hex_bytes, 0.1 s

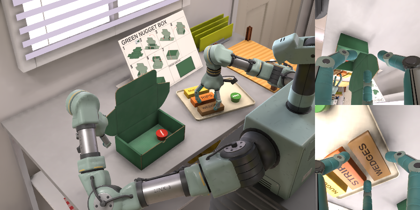R 232 1114 1408, 0 100 0, -60 0 -80, 75, tips 0 -45 146, 39 23 146, -39 23 146. L -193 944 1001, 7 91 41, -97 16 -18, 45, tips 0 30 146, 27 -15 147, -26 -15 147. Base. Camera 1164, 0 63 78, 100 0 0

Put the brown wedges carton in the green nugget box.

80480C828800800800A24800800800800800800800800800800800800800800800AF9800800800800800800800800800800800800
